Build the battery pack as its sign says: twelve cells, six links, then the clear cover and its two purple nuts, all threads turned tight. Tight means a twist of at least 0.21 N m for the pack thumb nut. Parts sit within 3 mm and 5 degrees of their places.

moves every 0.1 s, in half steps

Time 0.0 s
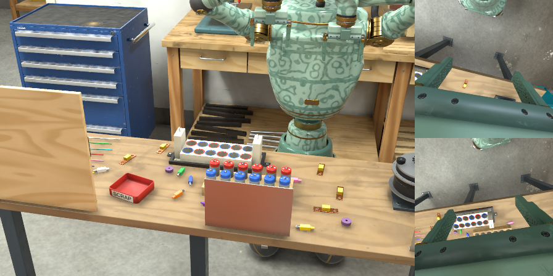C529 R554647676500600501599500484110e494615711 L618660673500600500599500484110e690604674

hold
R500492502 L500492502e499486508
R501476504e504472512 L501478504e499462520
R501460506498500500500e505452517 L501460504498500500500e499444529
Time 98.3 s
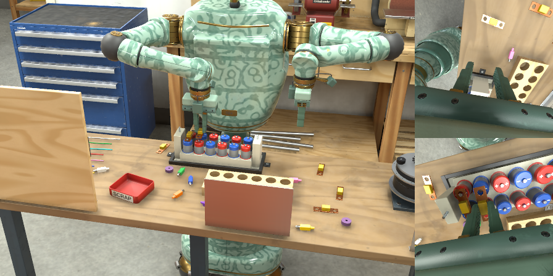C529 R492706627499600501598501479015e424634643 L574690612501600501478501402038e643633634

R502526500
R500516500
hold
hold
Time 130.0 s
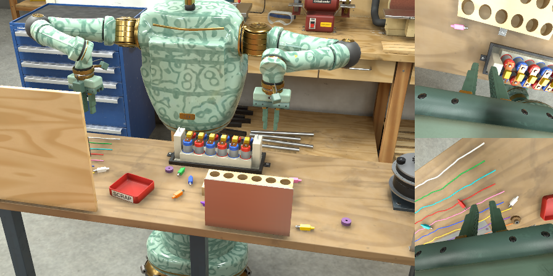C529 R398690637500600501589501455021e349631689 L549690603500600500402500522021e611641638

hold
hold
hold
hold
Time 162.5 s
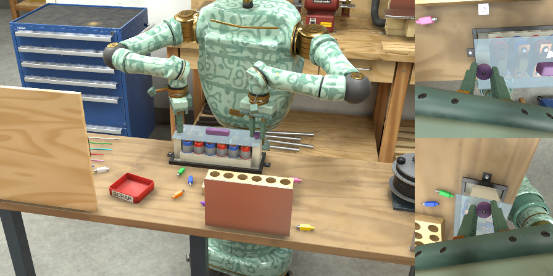C529 R474705631500600500489500599025e418655676 L540705615501600500418501557025e609652595

R500500502500618500500e509542503 L500498502500618500500
R500500502500610500500 L500498502500618500500
R500500502500570500500 L500498502500618500500
R500500502500526500500 L502498502500618500500
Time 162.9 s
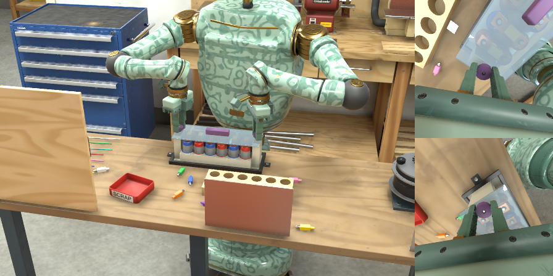C529 R474705631500600500558500581025e419662676 L540705616501600500491500600025e608658596

L502498502500616500500e499536508
L502498502500608500500
R500500502500500500500 L500498502500570500500
L500498502500526500500
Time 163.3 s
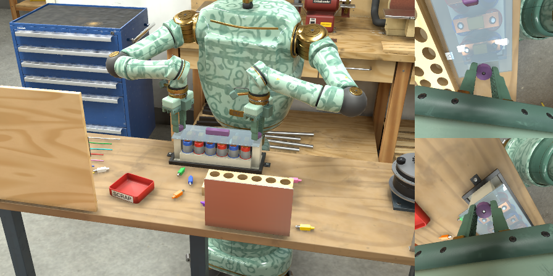C529 R474705631500600501560500580025e419662676 L540705616501600500557500582025e608664597

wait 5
L502498502
hold
hold
R500500502500500500510 L502498502500500500510
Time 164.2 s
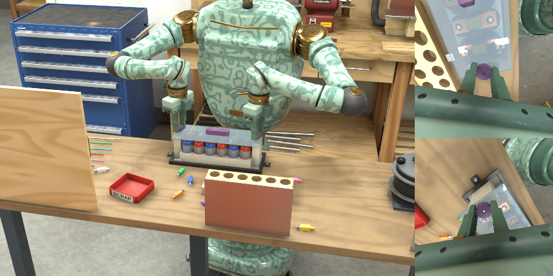C529 R474705631500600501560500580025e419662676 L540705616501600500561500580026e608664597

R500500502500500500508 L502498502500500500508
hold
hold
R500498500500474500500 L500498500500474500500
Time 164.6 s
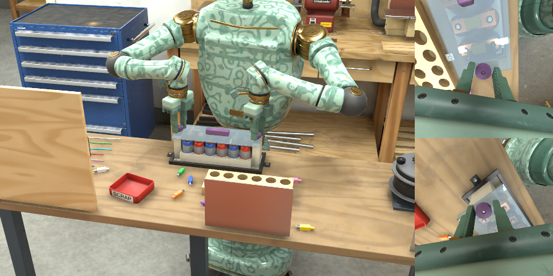C529 R474706631500600501558500581033e419662676 L540705616501600500559500581033e608664597

R500498500500426500500 L500498502500428500500
R500498500500392500500 L500500502500394500500
R500498500500382500500 L500500500500384500500
R500498500500382500500 L500498500500382500500
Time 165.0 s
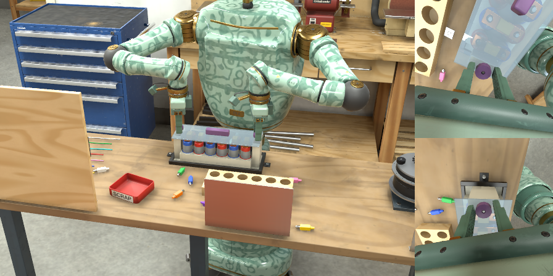C529 R474706631499600501485499599033e418656676 L540705616501600500487500599033e609659596

R500498502500382500500 L500498500500384500500e501476496
R502500502500380498500 L500498502500384500500
R502500500500382498500 L500500502500384500500
R500498500500382500500 L500500500500382500500
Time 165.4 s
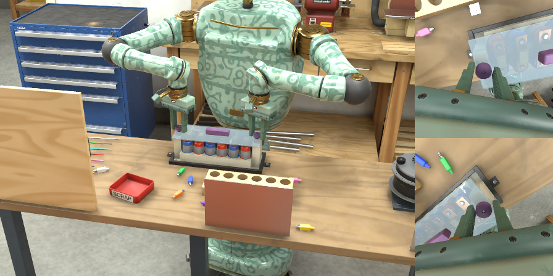C529 R474706631500600501414500552033e417649675 L540705616501600500416500554033e609653595

R500498500500382500500 L500498500500382500500
R500498502500380500500 L500498502500382500500
R500498502500380500500 L500498502500384500500
R502498502500382500500 L500498500500384500500
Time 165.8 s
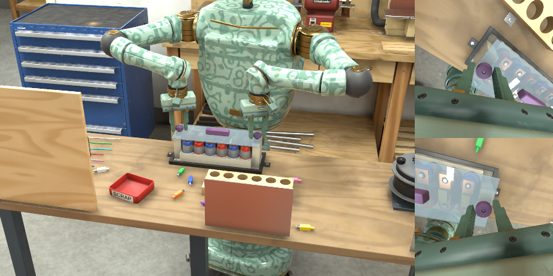C529 R474706631499600501406500466033e417642674 L540705616500600500404500471033e609646594

R502498500500382498500 L502500500500382500500e500478498
R500498500500380498500 L502500500500382500500
R500500500500380500500 L500498502500382500500
R500498502500382500500 L498498502500384500500
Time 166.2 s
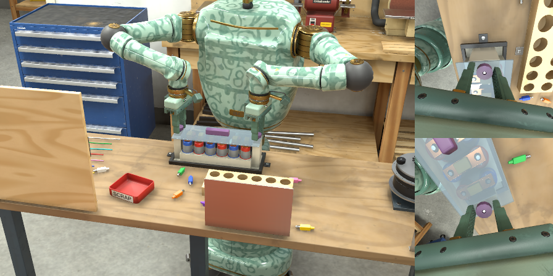C529 R474706631500600501466501406033e418636674 L540705616500600500461500408033e608641594

R500498502500382500500 L500500502500384500500
R500498500500380500500 L500498500500382500500
R500500500500380500500 L500498500500382500500e496480501
R500500500500382500500 L500498500502384500500
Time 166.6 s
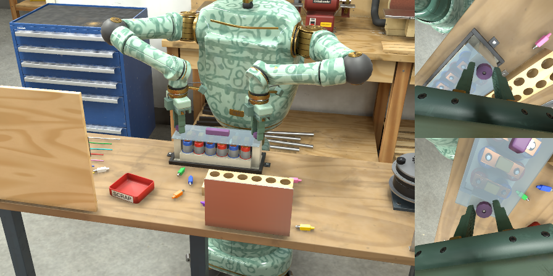C529 R474706631500600501551501414033e419631673 L540705616500600500545499411033e607636594

R500498502500382500500 L500500502502382500500
R502498502500408500467 L500500502500382500500
R500498500500454500500 L500500502500382500500
R500500500500514500500 L500498500500410500467
